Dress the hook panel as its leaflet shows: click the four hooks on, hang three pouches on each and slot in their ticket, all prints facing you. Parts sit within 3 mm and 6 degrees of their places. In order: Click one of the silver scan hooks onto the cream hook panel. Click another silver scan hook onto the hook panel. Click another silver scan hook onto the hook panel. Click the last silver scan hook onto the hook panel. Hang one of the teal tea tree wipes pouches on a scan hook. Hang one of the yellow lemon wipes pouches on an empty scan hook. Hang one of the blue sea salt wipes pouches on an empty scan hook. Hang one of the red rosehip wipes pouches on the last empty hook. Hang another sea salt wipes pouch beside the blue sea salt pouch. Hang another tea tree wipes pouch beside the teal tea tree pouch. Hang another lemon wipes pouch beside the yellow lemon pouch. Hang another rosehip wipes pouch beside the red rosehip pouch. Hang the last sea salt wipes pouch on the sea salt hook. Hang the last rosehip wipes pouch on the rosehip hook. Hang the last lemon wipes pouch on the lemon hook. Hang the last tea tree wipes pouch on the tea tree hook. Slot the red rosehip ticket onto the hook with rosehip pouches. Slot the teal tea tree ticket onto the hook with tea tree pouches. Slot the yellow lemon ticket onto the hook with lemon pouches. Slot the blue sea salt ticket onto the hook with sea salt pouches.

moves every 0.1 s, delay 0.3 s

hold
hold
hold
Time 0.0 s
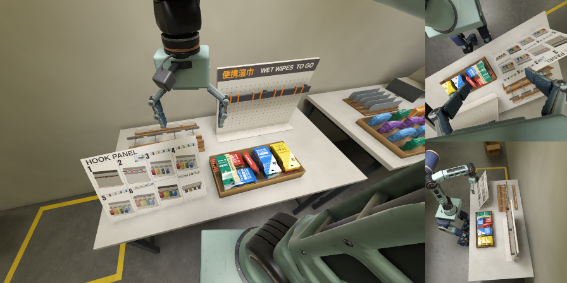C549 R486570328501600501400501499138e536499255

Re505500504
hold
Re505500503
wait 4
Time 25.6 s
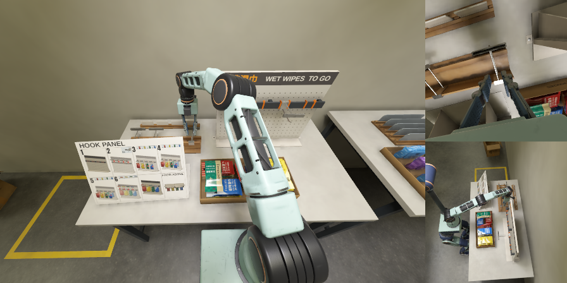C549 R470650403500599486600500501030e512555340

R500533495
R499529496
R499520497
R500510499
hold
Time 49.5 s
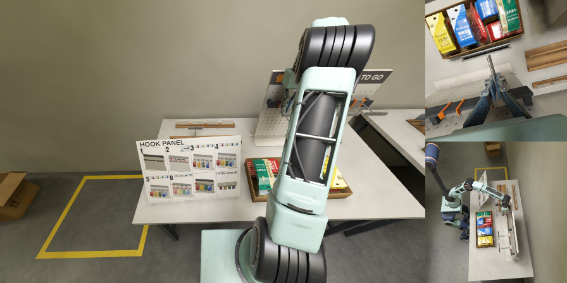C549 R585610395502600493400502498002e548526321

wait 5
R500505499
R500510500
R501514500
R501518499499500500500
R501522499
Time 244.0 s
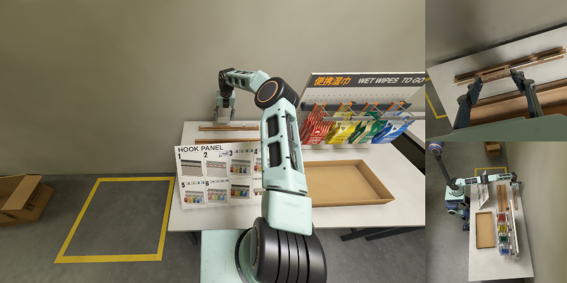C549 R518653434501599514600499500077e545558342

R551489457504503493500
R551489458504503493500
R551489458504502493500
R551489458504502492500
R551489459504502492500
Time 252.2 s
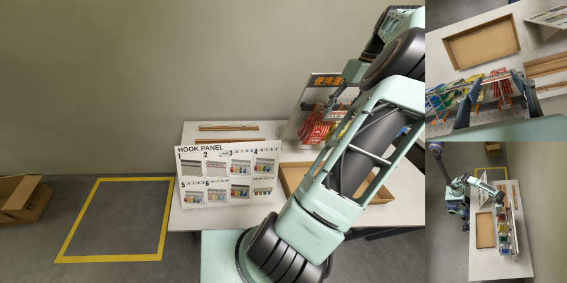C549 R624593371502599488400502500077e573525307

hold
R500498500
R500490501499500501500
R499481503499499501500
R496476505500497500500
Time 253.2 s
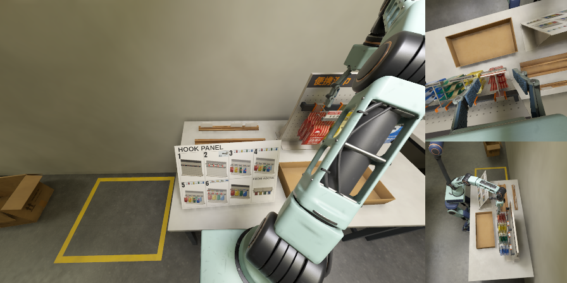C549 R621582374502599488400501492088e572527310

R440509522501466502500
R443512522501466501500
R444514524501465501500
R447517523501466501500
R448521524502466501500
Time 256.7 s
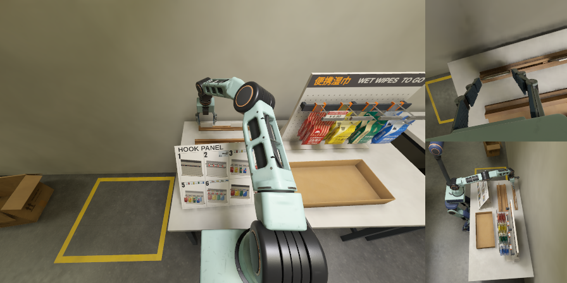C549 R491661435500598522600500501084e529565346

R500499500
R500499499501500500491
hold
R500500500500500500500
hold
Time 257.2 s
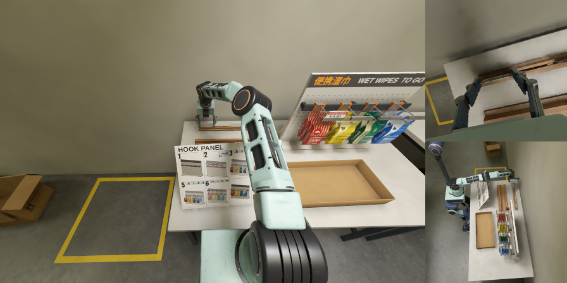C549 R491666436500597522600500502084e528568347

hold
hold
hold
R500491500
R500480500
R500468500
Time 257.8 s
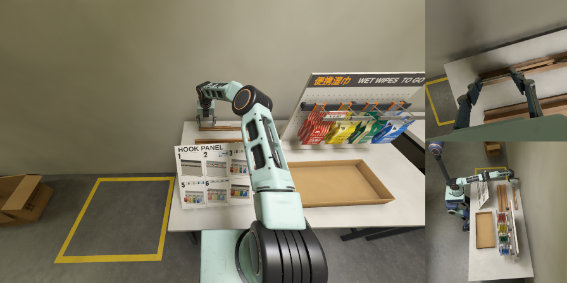C549 R491666436500597523600500502077e528568347

R500463500
R500468500
R500476500
R500488500
hold
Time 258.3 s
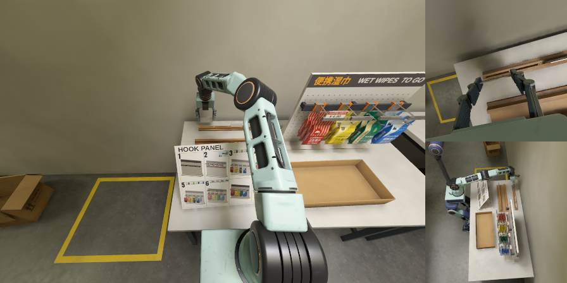C549 R491652436500597523600500501077e529561345

hold
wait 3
B500499500
B500496500
B500492500
B500488500
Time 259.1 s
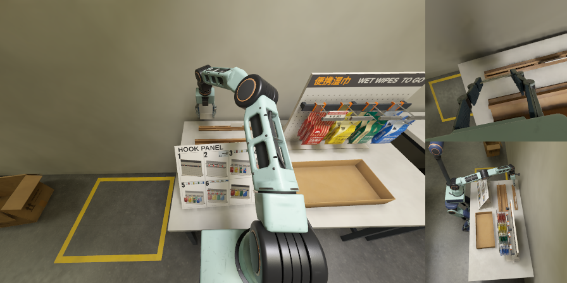C549 R491647436500597523600500501077e529559344

B500484500
B500480500
B500477500
B500473501
B499470501
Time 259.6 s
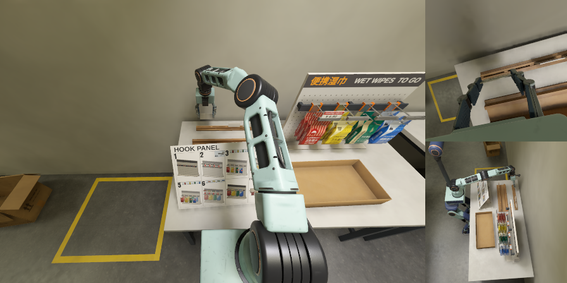C549 R491647436500597523600500501077e529559344

B499468500
B500467500
B500466500
B500463500
B500462501
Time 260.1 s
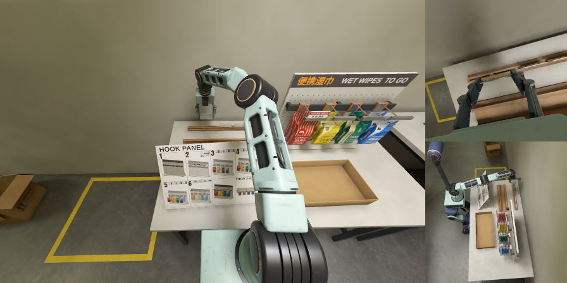C549 R491647436500597523600500501077e529559344

B500462501
B499464500
B499464500
B500465500
B500466501
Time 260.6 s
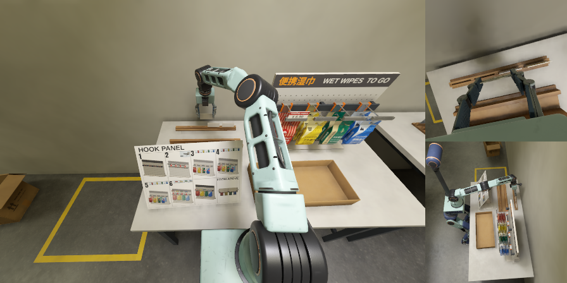C549 R491647436500597523600500501077e529559344

B500468501
B499469500
B499472500
B500476500
B500480500
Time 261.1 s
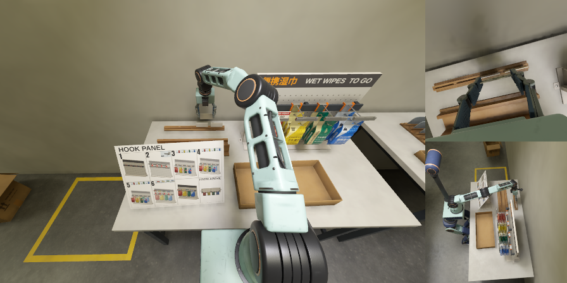C549 R491647436500597523600500501077e531559344

B500484500
B500487500
B500491500
B500495500
hold
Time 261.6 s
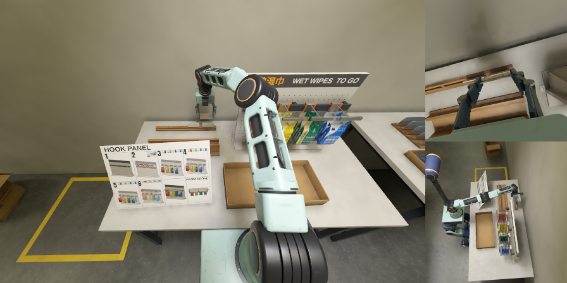C549 R491647436500597523600500501077e529559344

hold
R501489499500502500500
R502475497500505501500
R504461493500510501500
R507453489499516502500
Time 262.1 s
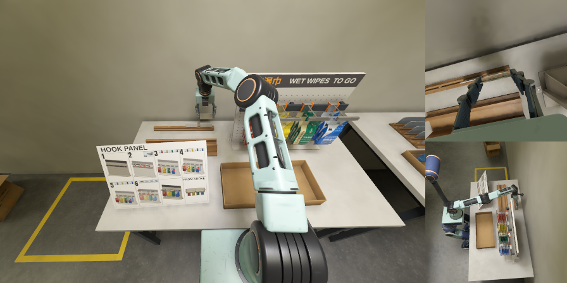C549 R491647436500597523600500501077e529559344

R510444484499521503500
R513442480499524503500
R514442478499525502500
R515442476499525502500
R517443474499525502500
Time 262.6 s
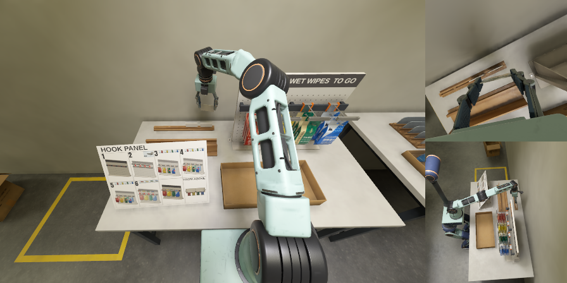C549 R493628432501597522598503482077e531545337

R519444473498525502500
R521446472498525502500
R523448470498525502500
R527451469498525501500
R531453468498525501500
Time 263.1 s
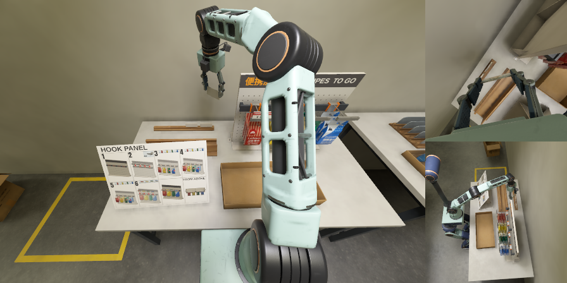C549 R501596420507598521579507439077e532526323

R535457466498525502500
R539462466497526502500
R545469466496528502500
R550478468496528501500
R556487470496530501500
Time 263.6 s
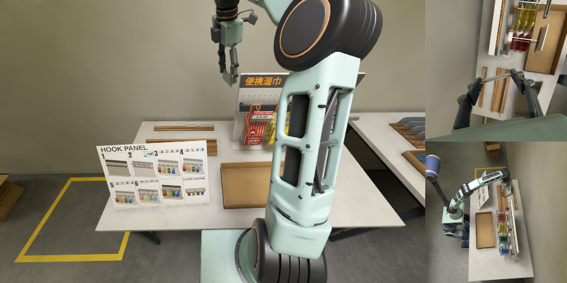C549 R518567400511598514537509407077e535514308

R559495473496532502500
R560505478496532502500
R560513482495532501500e519502499
R560519485495534500500e521506505
R558523489496534500500
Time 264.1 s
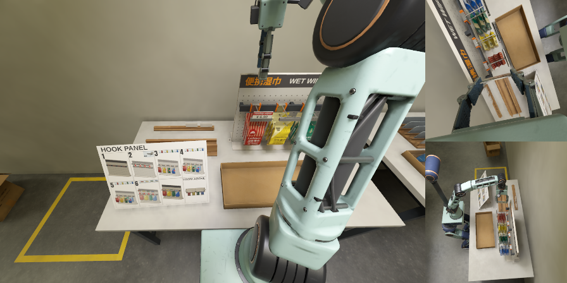C549 R546556383511599502481504402077e541508297

R557527492496534499500
R556529495496534498500
R553532498496534497500
R551533499496534497500
R545531501496531497500
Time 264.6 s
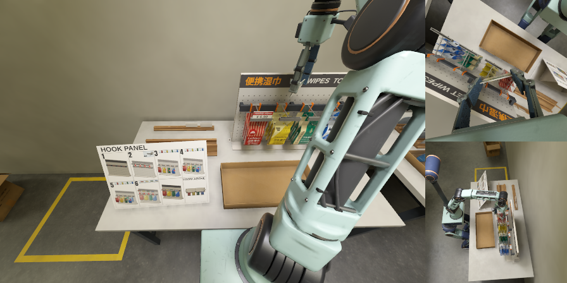C549 R578567375506599488426497433077e552511299

R538528502496527496500
R526521503498519497500
R516513503499512498500
R507506501
R502502500500501499500
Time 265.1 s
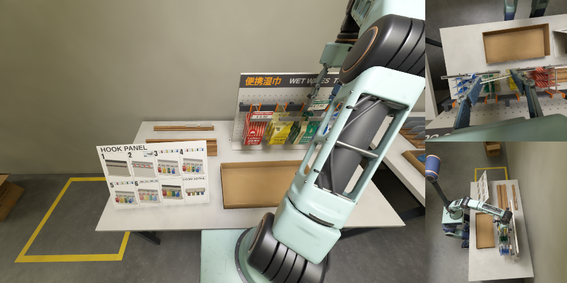C549 R604584374500598478401498488077e564523311

R500500500
hold
hold
R499500500
hold
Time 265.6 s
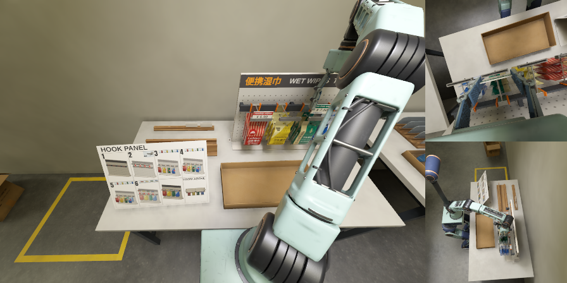C549 R609587375500597477400500499077e567527314

R501501498498500499500
R502502497496500499500
R503504497496500500500
R503504497496499500500
R502504498
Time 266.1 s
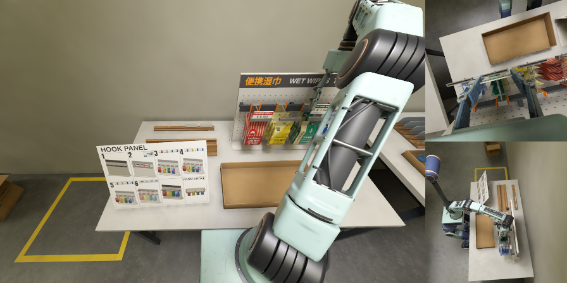C549 R609587374500597477400500499077e567527314

R500505499
R500506499
R501506500
R501506500
R500506500
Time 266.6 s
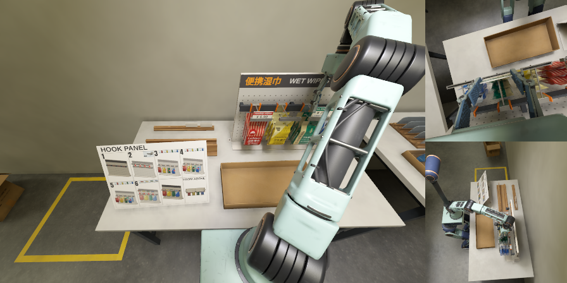C549 R610590373501596471400500498077e567529316

R500506500
R500506500500500500500
R500505500
hold
hold
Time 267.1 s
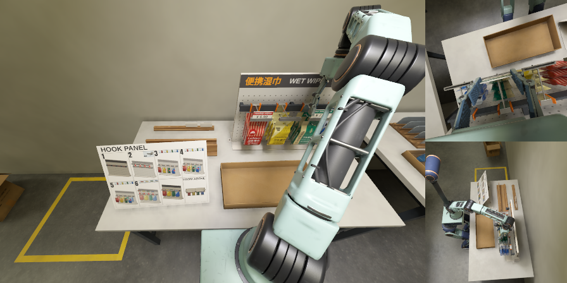C549 R610593373501596471400500498077e567529316

R500500500500500500500
hold
hold
hold
R500500500500500500511
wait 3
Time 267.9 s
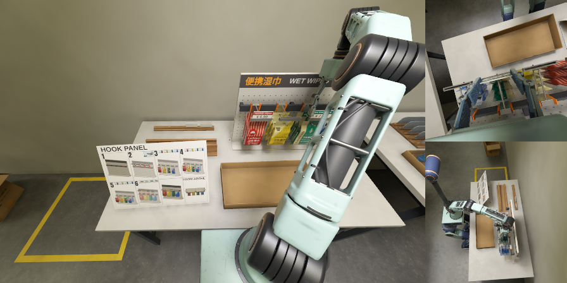C549 R610593373501596471400501499077e567529316

R500498500501500501500
R500488500504500501500
R498477499508498501500
R490469499509493501500
R478466500508486502500
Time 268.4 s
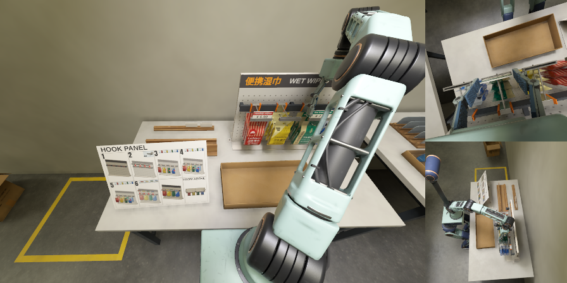C549 R610593373501596472400501499088e567528315

R461468503506477502500
R447469505504470502500
R440472505503468502500
R438474507503468502496
R438477508503469501500
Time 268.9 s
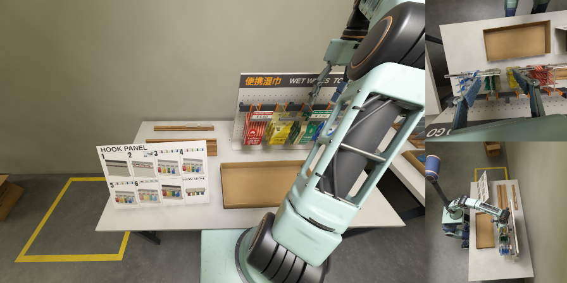C549 R600578373502599486403499477088e560517304

R435479511503469501500
R435484513503471501500
R435488514503472500500
R435493516503472500500
R436499519503472500500
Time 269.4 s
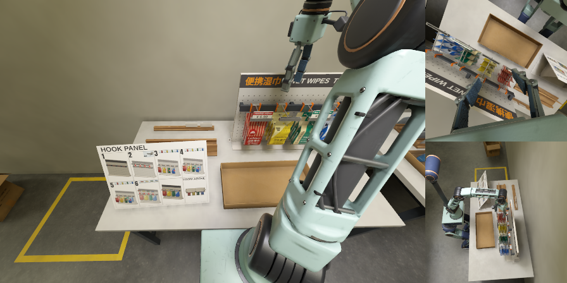C549 R570565377506600494429500430084e547509296

R438508523503472499500
R440515526503472499500
R444524527503471499500
R449533530503469499500
R455541531503468499500
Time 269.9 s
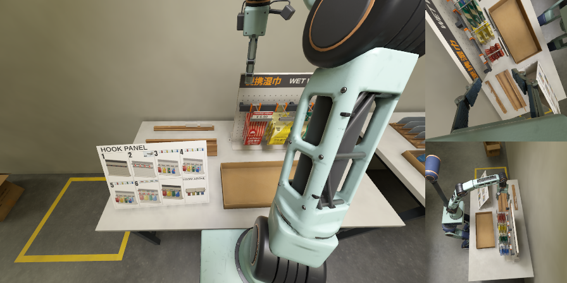C549 R534561387509600503477505403084e538510301

R461547532503467499500
R468552532503466498500e499521527
R475555531503466498500e501523527
R482559529503465497500e502525525
R485561528503465497500e502527525
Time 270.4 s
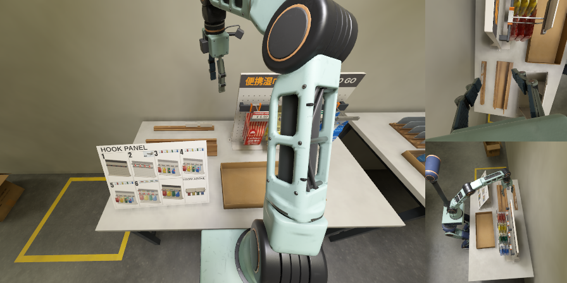C549 R505578403508599512535509407084e531519315

R489562528502465497500
R493564527502467496500
R496564525503470496500
R497563522503473497500
R499558519502480497500
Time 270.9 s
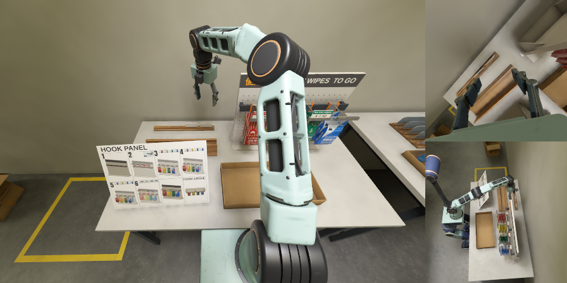C549 R492609419503598519586507449084e531534331

R501550516502487498500
R501536511502493499500
R503522507501497500500
R502511503
hold
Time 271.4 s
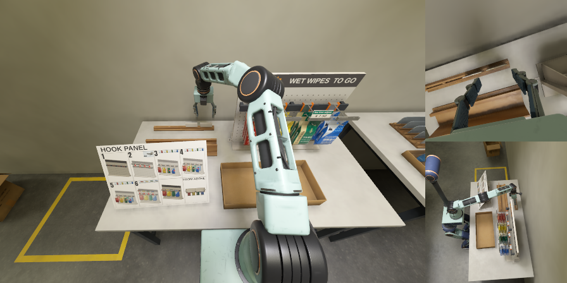C549 R489643431500598521600501496084e530554342

hold
hold
hold
R501510503
R501521505
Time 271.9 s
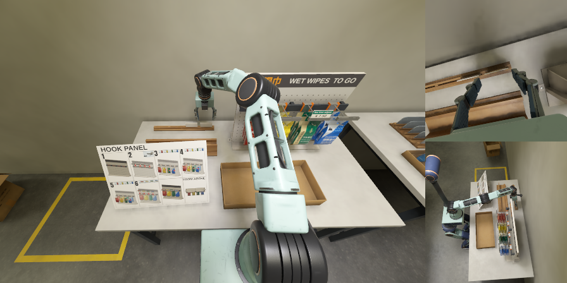C549 R490651433500597522600500501084e530558344

R501527506
R500525506
R500521505
R500517504
R500509502
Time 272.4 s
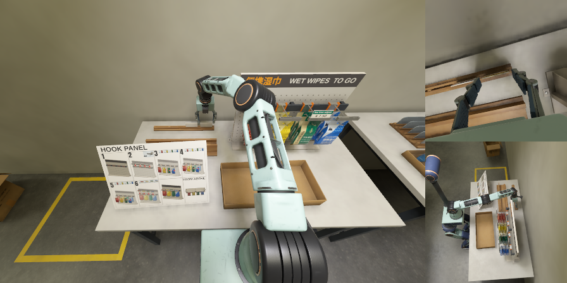C549 R490659435500598522600500501084e529563345

hold
hold
R500499500500501500491
hold
hold
hold
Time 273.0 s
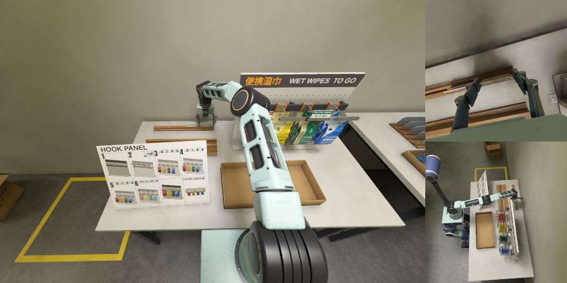C549 R490666437500597522600500501084e527568347

hold
hold
R500491500
R500481499
R501470497500502500500
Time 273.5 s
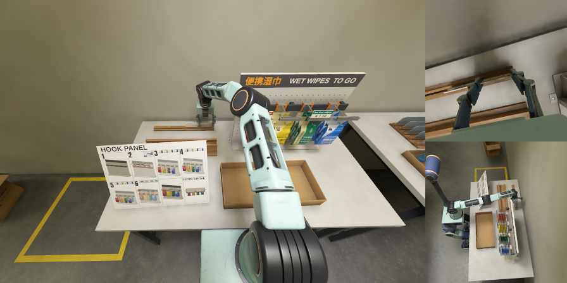C549 R490666437500597522600500500077e527568347

R502462493499507501500
R505455482497518502500
R508451471496529503500e508458483
R510448465496533503500e509454478
R512446463495534502500
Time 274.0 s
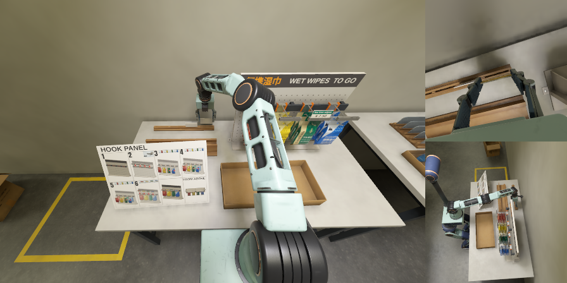C549 R491654435500598522600501495077e528560344

R513447463495534502500
R515447463495533501500
R518448464495532501500
R519449465495532501500
R522448464495533500500
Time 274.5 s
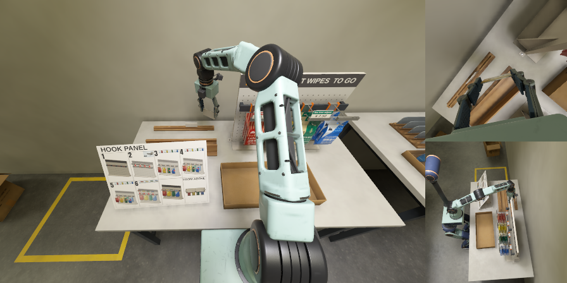C549 R496625417505599514580505440077e532536331

R525450465496532499500
R530453466496533499500
R533456467496534499500
R539458469496535499500
R541463471496534498500
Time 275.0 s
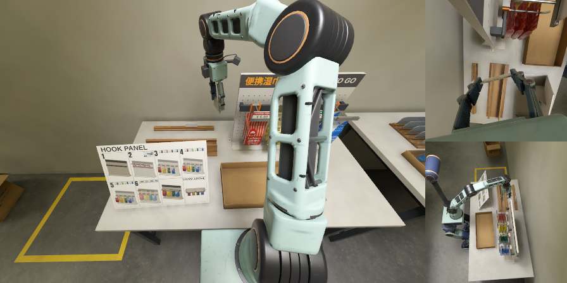C549 R506599400509599505536501407077e534518314

R545471474496535498500
R548478477496536498500
R550485481497535498500
R551491485497535497500
R552499488497535497500
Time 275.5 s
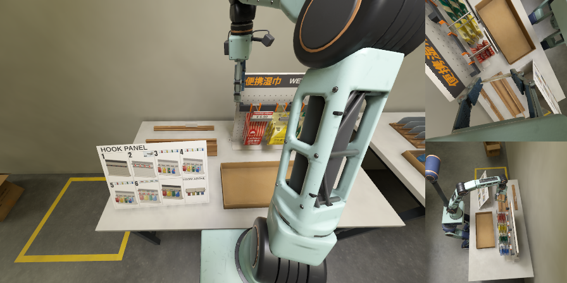C549 R526577382510599493472496404077e537509300

R552506492497534497500
R553513494497535496500
R550519498498533496500
R544524502498529496500
R537526505498524496500
